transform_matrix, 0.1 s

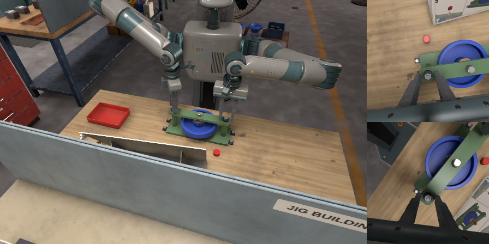R 475 -129 130, 0 0 -100, 92 39 0, 40. L 504 109 130, 0 0 -100, -12 -99 0, 39. Base. Camera 1251 55 813, -70 -13 -70, -17 99 -1
right matrix: -0.394 0.919 0.000 0.475 0.919 0.394 0.000 -0.129 0.000 0.000 -1.000 0.130; gripper: 0.040
left matrix: 0.993 -0.122 -0.004 0.504 -0.122 -0.993 0.003 0.109 -0.004 -0.003 -1.000 0.130; gripper: 0.039
base: 0.000 0.000 0.000

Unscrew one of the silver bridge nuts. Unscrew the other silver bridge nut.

right matrix: -0.394 0.919 0.001 0.475 0.919 0.394 0.000 -0.129 0.000 0.001 -1.000 0.130; gripper: 0.000
left matrix: 0.993 -0.122 -0.003 0.505 -0.122 -0.993 0.003 0.109 -0.004 -0.003 -1.000 0.129; gripper: 0.000
